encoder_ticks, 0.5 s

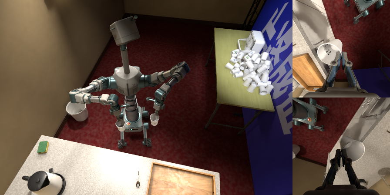R joints 126 30 -89 103 112 -94 145, 448 -64 356, 15 5 -99, 92 35 16, 3. L joints -13 135 40 113 132 -76 100, 418 242 357, 13 -9 -99, -81 56 -16, 3. Torso joints 272. Base. Camera 1143 123 1534, -61 3 -80, 6 100 -1
3482,2392,1040,3224,3319,978,3693,3,1905,3587,2504,3337,3552,1186,3188,3,272,0,0,2048

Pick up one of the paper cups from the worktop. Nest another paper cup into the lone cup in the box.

3483,2391,1040,3224,3320,978,3694,0,1907,3586,2504,3339,3552,1185,3189,0,272,-21,22,2068
